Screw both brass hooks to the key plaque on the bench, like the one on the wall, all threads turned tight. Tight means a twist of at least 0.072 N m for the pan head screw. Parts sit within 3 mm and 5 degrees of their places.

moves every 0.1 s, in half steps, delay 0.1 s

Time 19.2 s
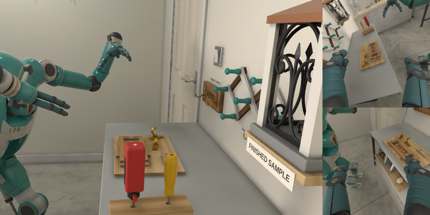C516 R410567471524555580596497473126t500425646i512574647m488574647e341585414 L445545600512543410408538506126t500575645i512426647m488426647e403585667

hold
R500492500 L500492500
R498476500500500498500e506486506 L498476502500500498500e502482496
R498458502e506472510 L496458502e500466492
R498446502498500498500e506456512 L494446500500500498500e498452494
R498446500e504452510 L496444500498500498500e496448496
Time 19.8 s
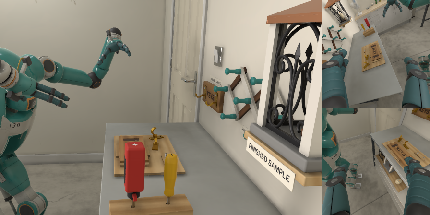C516 R409560471525555580596496473126t500425646i512574647m488574647e342581415 L444538600512543410408540506126t500575645i512426647m488426647e404580667

R498448500500500498500e500454510 L498450502e494452496
R498458500e496458512 L500458502e490456496
R500464500e492458514 L500462500e486456498
R502466500e490456514 L502466498e484456497
R502482500500500504500e487462516 L506480498502500502500e480462497
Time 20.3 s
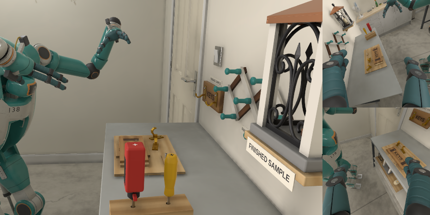C516 R409547471525555580596495473126t500425646i512574647m488574647e342569418 L444525601513542410409541506126t500575645i512426647m488426647e402567666

R504502498500500506500e489480516 L508500498502500504500e482478499
R506510498e496496508 L508510498502500504500
R504510500
R500498500 L500498500
hold
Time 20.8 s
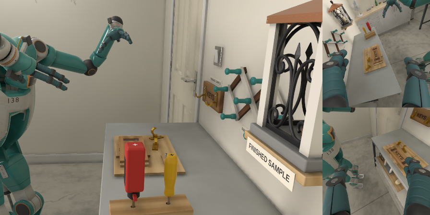C516 R410547471523556580596498473126t500425646i512574647m488574647e340564421 L446525600511543411408538507126t500575645i512426647m488426647e398562665

hold
B504498500
B514495500
B526491501
B537486502
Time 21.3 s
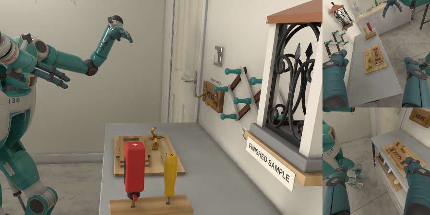C516 R412546469524556580596497473126t500425646i512574647m488574647e342564419 L447524599512543411408539506126t500575645i512426647m488426647e401562664

B547483502
B554480502
B557479502
B558479502
B556479502
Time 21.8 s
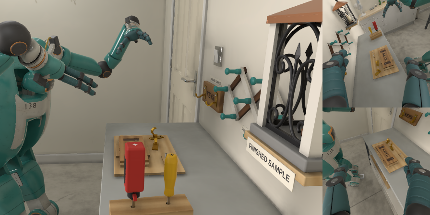C516 R438546452523556580597497474126t500425646i512574647m488574647e365564403 L472525581513543411408538506126t500575645i512426647m488426647e422562648

B551481502
B544483501
B535487501
B525491501
B512496500
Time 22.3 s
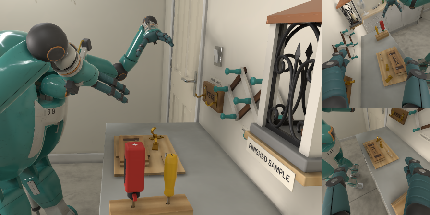C516 R460547436522555580597497475126t500425646i512574647m488574647e389564386 L494525566513543411408538505126t500575645i512426647m488426647e444562632

hold
hold
hold
hold
hold
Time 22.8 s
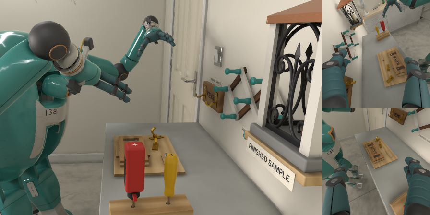C516 R461546436523556580597497475126t500425646i512574647m488574647e392564385 L494524566513543411408538505126t500575645i512426647m488426647e447562630

hold
hold
E499503
E490519
E479543
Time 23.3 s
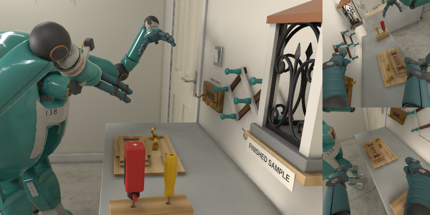C516 R461546436523556580597497475126t500425646i512574647m488574647e392564385 L495524566513543411408538505126t500575645i512426647m488426647e447562630

R500500500 L500500500 E470559
E473555
hold
hold
hold
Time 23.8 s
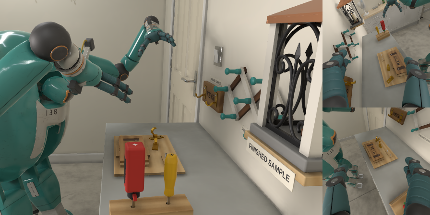C516 R461546436523556580597497475126t500425646i512574647m488574647e392564385 L495524566513543411408538505126t500575645i512426647m488426647e447562630

hold
hold
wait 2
R503506518498500500500t500507500i500493500m500493500 L497522514508500499500t500492500i500508500m500508500
R509514535496502500500t500512500i500488500m500488500 L494550531518500497500t500488500i500512500m500512500
R514518547494502500500t500511500i500489500m500489500 L492576549530500494500t500489500i500511500m500511500
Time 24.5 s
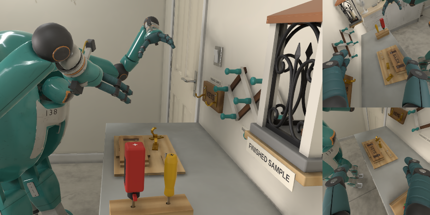C516 R462548438523556579597497474123t500429646i512570647m488570647e392564385 L494528568513547413408539507123t500571646i512431647m488431647e446562631

R514520555494502500500t500509499i500490499m500490499 L489594559539500491500t500491500i500511500m500511500e441498545
R515524565492504501500t500507500i500489500m500489500 L487602565547500490500t500493500i500511500m500511500e432488552
R518528571490504503500t500506500i500489500m500489500 L485606567555502490500t500494500i500511500m500511500e428476550
R520528575490504501500t500506500i500488500m500488500 L485606565559504489500t500494500i500511500m500511500e433472544
R520530577488504501500t500507500i500489500m500489500 L487608565559504489500t500494500i500511500m500511500e433468540
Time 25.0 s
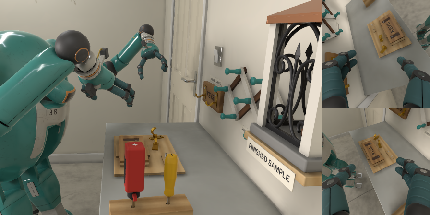C516 R466554455524563574596496472092t500443646i512552647m488552647e399566388 L491555585519577439412541525092t500557646i512448647m488448647e431561642

R520532577488504503500t500507500i500489500m500489500 L487612563559504491500t500493500i500511500m500511500e442476531
R520526577488506501500t500508500i500488500m500488500 L487606563559504491500t500492500i500511500m500511500
R520530577488506501500t500508500i500488500m500488500 L487606561556502493500t500491500i500512500m500512500
R520528579486506501500t500509500i500488500m500488500 L489598559550502494500t500491500i500512500m500512500e459474517
R520530579486506501500t500509500i500488500m500488500 L490590553542504497500t500491500i500512500m500512500e465468517
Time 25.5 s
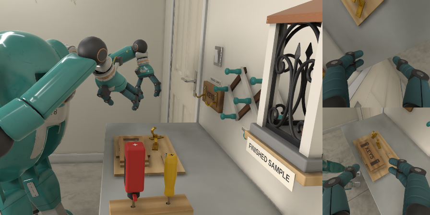C516 R472563476526571565595495468064t500454646i512535647m488535647e411566396 L488586604524596487416527547065t500546646i512464647m488464647e416557649

R518530577486506501500t500509500i500489500m500489500 L492580547534504497500t500491500i500512500m500512500
R520532577486506501500t500512500i500494500m500494500 L493568539526502498500t500489500i500506500m500506500
R520528577486506501500t500512500i500496500m500496500 L494552529518500497500t500488500i500505500m500505500
R520528577486506501500t500512500 L495528516510500497500t500487500
R518530579486506499500t500503499i500495499m500495499e550498568 L498508506t500496499i500505499m500505499
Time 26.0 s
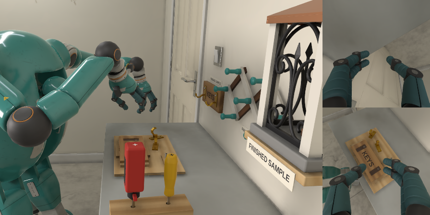C516 R477571498528580553593492464036t500470646i512523647m488523647e426563410 L486605616526596512418516554037t500531646i512477647m488477647e409553652

R518530579488508499500t500510496i500490497m500490497 Lt500489496i500510497m500510497
R520530577488508501500t500503499i500498499m500498499 Lt500497500i500500499m500500499
R520528577486506499500t500509498i500496499m500496499 Li500497501m500497501
R520530577486506499500t500499502i500505502m500505502
R518530577488506499500
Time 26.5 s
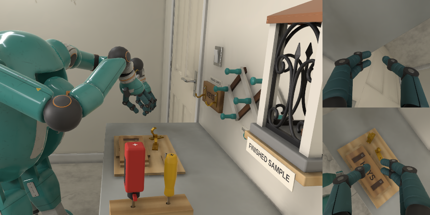C516 R483580519531586541590487459020t500479644i512517645m488517645e439561430 L486605616527596513418516555026t500523646i512480646m488480646e409554652

R518528575490506499500e521492583 Li500499500m500499500
R518528571490506499500i500502500m500502500e515494581
R517528567490504499500e512492575
R517528561492504499500
R516528555494504500500
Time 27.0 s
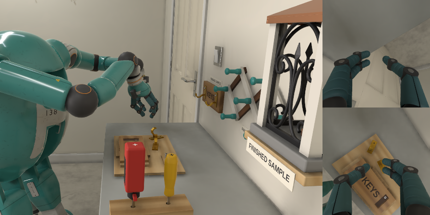C516 R488588539532590530588483457027t500477646i512522647m488522647e444558452 L486605616527596513418516555028t500523646i512478647m488478647e409554652

R516526547494504498500
R513526539494502498500
R512526529496502498500
R512524523498502500500
R510524519498502500500
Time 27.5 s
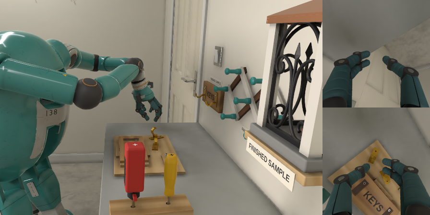C516 R492596549533591524587480455028t500477646i512522647m488522647e444556467 L486605616527596513418516555028t500523646i512478647m488478647e409554652

R507522513
R504512506
hold
R500500500
hold
R500500500498500500500
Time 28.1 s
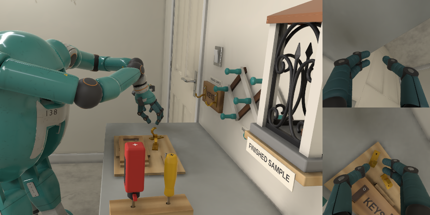C516 R494599552533591523587480454028t500477646i512522647m488522647e444556471 L486605616527596513418516555028t500523646i512478647m488478647e409554652

hold
R502508506t500505500i500495500m500495500
R505524514
R507532515t500505500i500495500m500495500
R509530509t500505500i500495500m500495500
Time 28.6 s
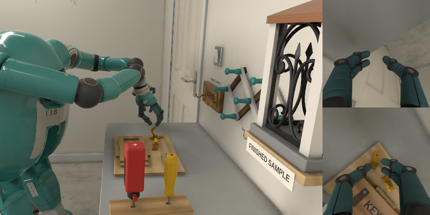C516 R495603554533592523587480454020t500481646i512518647m488518647e443556473 L486605616527596513418516555028t500523646i512478647m488478647e409554652

R506522505t500505500i500495500m500495500
R504512502t500505500i500495500m500495500
Rt500505500i500495500m500495500
Rt500505500i500495500m500495500
Rt500505500i500495500m500499500
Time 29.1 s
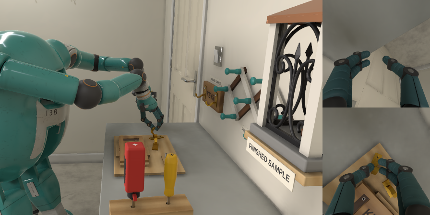C516 R496607555533592523587480454007t500487646i512511647m488512647e442558475 L486605616527596513418516555028t500523646i512478647m488478647e409554652

Rt500500499i500495500
Rt500502499i500497500m500498499
Rt500505498i500498499m500494498
Rt500509497i500496498m500491497
Rt500511496i500495497m500490496
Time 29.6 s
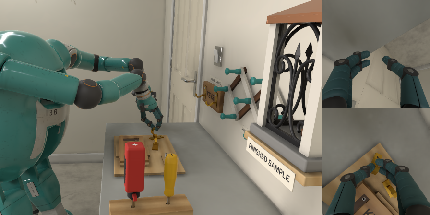C516 R496607555533592523587480454002t500489646i512506646m488512647e442558475 L486605616527596513418516555028t500523646i512478647m488478647e409554652

hold
Rm500489496
hold
R500490500m500488495
R500472500
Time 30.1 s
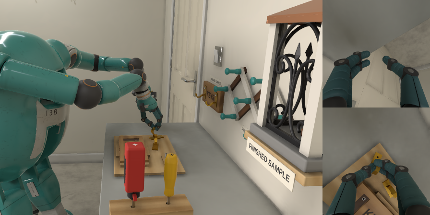C516 R496607555533592523587480454000t500492645i512502644m488513647e442558475 L486605616527596513418516555028t500523646i512478647m488478647e409554652

R489452493500504500500e505488490
R472438480500512502500
R451446464500524502500
R434466453502532504500
R428486450504534506500
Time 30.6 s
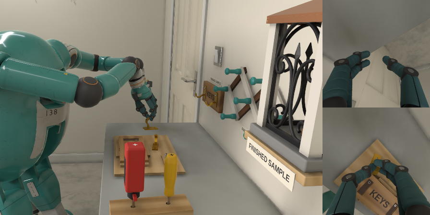C516 R488594549535592519580481444000t500491645i512502644m488513647e444555470 L486605616527596513418516555028t500523646i512478647m488478647e409554652

R432494451505534508500e493532460
R440498457504530506500e495522464
R447504462504524506500e501506462
R460516471504518506500e497508468
R479528486504514504500
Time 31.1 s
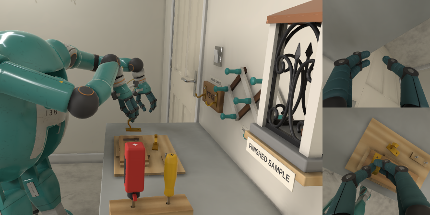C516 R471593537535593514563488424000t500491645i512502644m488513647e444560458 L486605616527596513418516555028t500523646i512478647m488478647e409554652

R494530496502508502500
R498526498
R500514500 L500500500
R500506500
hold
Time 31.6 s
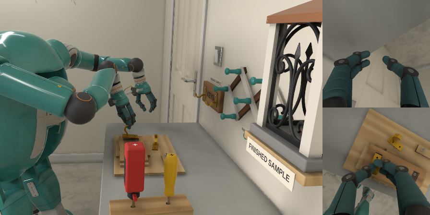C516 R470599536534593514559490420000t500491645i512502644m488513647e442564456 L486605616527596513418516555028t500523646i512478647m488478647e409554652

hold
R498504502500502500500
R498506502498502500500
R498506502496502500500
R498504502496502498500
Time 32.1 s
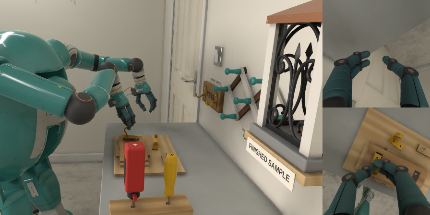C516 R469600536534593512559489420000t500491645i512502644m488513647e442564456 L486605616527596513418516555028t500523646i512478647m488478647e409554652

R500506500
R500506498
R502506498t500507497m500487495
R504502498
R506500498
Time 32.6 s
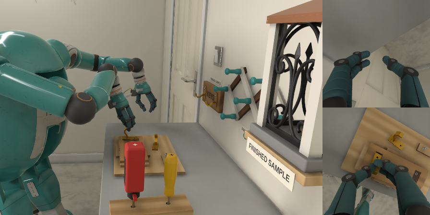C516 R469602536535593511558488420000t500491645i512502644m488513647e442564457 L486605616527596513418516555028t500523646i512478647m488478647e409554652

R508500497
R506500502494500500500
R502500506490500499500
R499502508486500497500
R497504508486500497500e508478527
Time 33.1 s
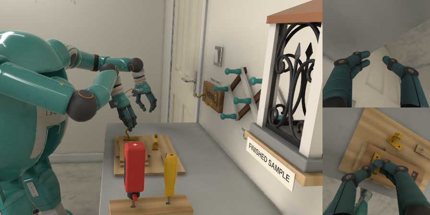C516 R471602536536593506558483420000t500491645i512502644m488512647e442563459 L486605616527596513418516555028t500523646i512478647m488478647e409554652

R495506506490500499500e508476519
R494504504494500498500
R498502502
hold
hold
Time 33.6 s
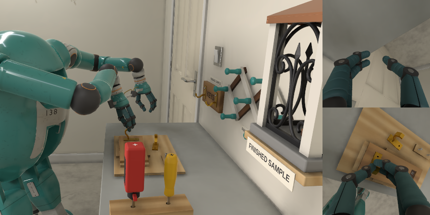C516 R470603537537593500558477422000t500491645i512502644m488512647e444559464 L486605616527596513418516555028t500523646i512478647m488478647e409554652

Rt500505498m500490497 L504496476496500502500
Rt500502499i500499500m500497499 L508492445494500504500
R500500500t500499500i500501500m500501500 L513486413489502507500e565504481
R498496498t500498500i500503500m500502500e504490500 L517482390485502509500e582518469
R492478499t500497500i500504500m500503500e510470497 L520480380481502512500e593528456
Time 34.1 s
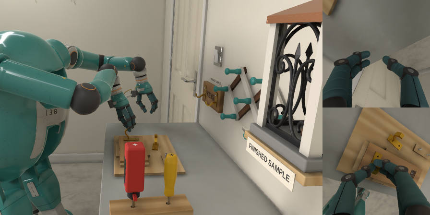C516 R469603537537593500558477422001t500490646i512503644m488514648e444559464 L488603601523597506417516554028t500523646i512478647m488478647e417553649

R488454495t500496499i500505500m500504499e515446493 L520478376477502514500e592520450
R492424479500502502500t500488500i500515502m500510499e518416478 L520476374475502514500e590514445
R501402462502506504500t500481500i500523502m500517499e517394461 L520478376477502514500
R506390451503508508500t500475500i500528502m500523499e510382451 L520478376477504514500e581518433
R508388447503508510500t500476500i500528501m500524500e502392450 L518480380477504514500e573510434
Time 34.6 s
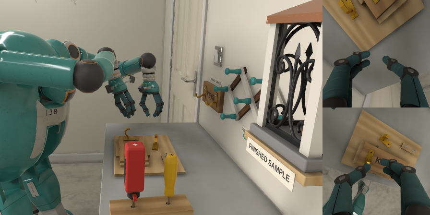C516 R468584531535594500556479420032t500475646i512521646m488526647e448541459 L493597567510599486416515552028t500523646i512478647m488478647e442560635

R510384445503508508500t500483500i500520500m500515500e492398448 L517482390479502512500
R509390441503510508500e484410447 L516490400483500509500
R512408425503510510500e476422432 L513500415486500505500
R516432402503510512500i500502500e473450416 L510512431488502505500
R517464386503510510500 L506522451492502505500
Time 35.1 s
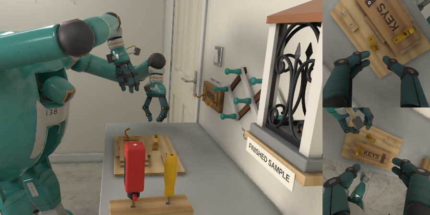C516 R470556513527596500550485415073t500454646i512544646m488545647e445514443 L497595539500596471416516551028t500523646i512478647m488478647e458564617

R518490378503512510500 L503524468494500502500
R518502374501512510500 L501516484
R518502374501512510500
R518502374501512510500
R518504374501512510500
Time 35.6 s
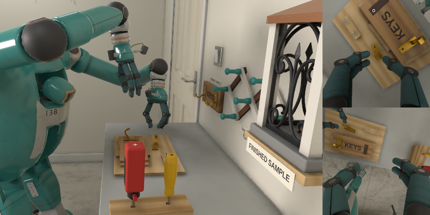C516 R475554479519598500542492409073t500454646i512545646m488545647e435515416 L497599533498595468415516551028t500523646i512478647m488478647e460568611

R518504374501510512500
R518504374501512510500
R518502374501512510500e450492452
R516502374501510510500e453484460
R518502376501510508500e461492469
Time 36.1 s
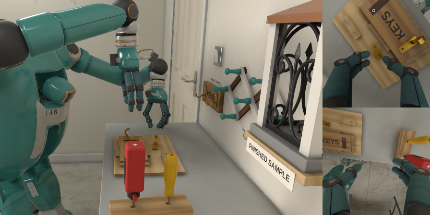C516 R480554444509600500532497405073t500454646i512545646m488545647e421517399 L497599533498595468415516551028t500523646i512478647m488478647e460568611

R518504378501510508500 L500502500
R517502384498508506500
R514506395498508506500
R513510411498506506500
R510516425498504504500
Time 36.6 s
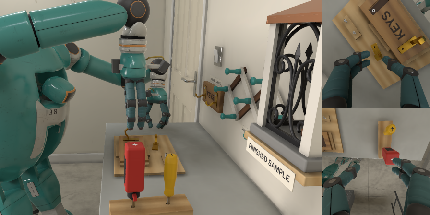C516 R484555413502600501525500403073t500454646i512545646m488545647e414517393 L497599533498595468415516551028t500523646i512478647m488478647e460568611

R508526447498504502500
R505530465498504502500
R503520484
hold
hold
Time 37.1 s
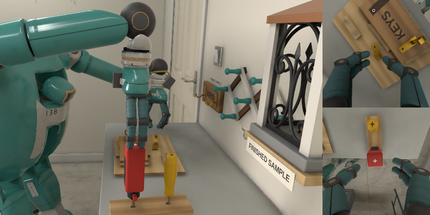C516 R486561402500600500522500402073t500454646i512545646m488545647e414520392 L497599533498595468415516551028t500523646i512478647m488478647e460568611

hold
R500500500 L498522496t500495500i500504500m500504500
L498542494t500494500i500505500m500505500
L497542492t500494500i500505500m500505500
L499528492500500498500t500494500i500505500m500505500
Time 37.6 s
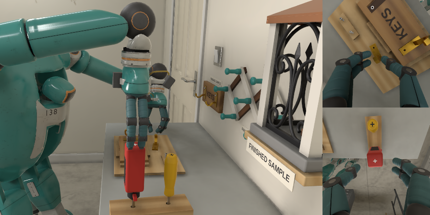C516 R486561402500600500522500402073t500454646i512545646m488545647e414520392 L497605532498595468415516551020t500519646i512481647m488481647e459570611

L500516494t500494500i500505500m500505500
Lt500494500i500505500m500505500
L500502498t500494500i500505500m500505500
Lt500494500i500505500m500505500
Lt500499500i500505500m500501500
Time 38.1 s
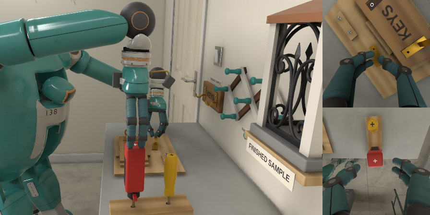C516 R486561402500600500522500402073t500454646i512545646m488545647e414520392 L497608531499595468416516551006t500511646i512488647m488487647e458572611

Lt500500499i500505500m500500499
Li500505500
Lt500494498i500501499m500505498
Lt500490497i500503498m500508498
Lt500488495i500505497m500510497
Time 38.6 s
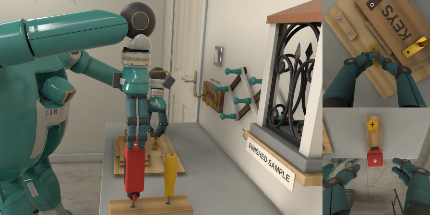C516 R486561402500600500522500402073t500454646i512545646m488545647e414520392 L497608531499595468416516551002t500510646i512494646m488487647e458572611

Lm500511497
Lt500491496m500512496
L500498500i500502499m500513495
L500480500t500492497
L498460498500496502500
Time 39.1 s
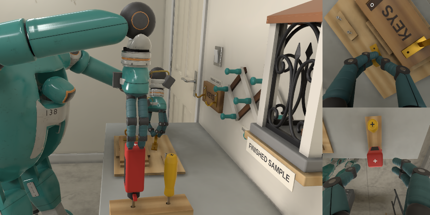C516 R486561402500600500522500402073t500454646i512545646m488545647e414520392 L497607531499595468416516551000t500507645i512497645m488486648e458572611

L489446485500476502500
L479444468500456500500
L470458454500440500500e515506467
L466476447498432502500e514518453
L467488444498428502500e520506452
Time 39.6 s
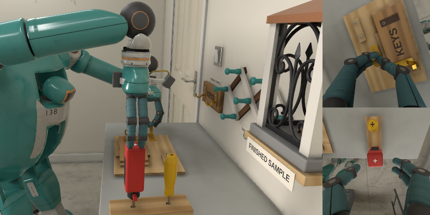C516 R486561402500600500522500402073t500454646i512545646m488545647e414520392 L492595523510595469403516518000t500507645i512497644m488486647e462570607

L470494446498428502500e529478458
L470498450496428502500e535462459
L470496452496428504500e536454451
L468498452494428504500e535452441
L470496452494430502500e533448435
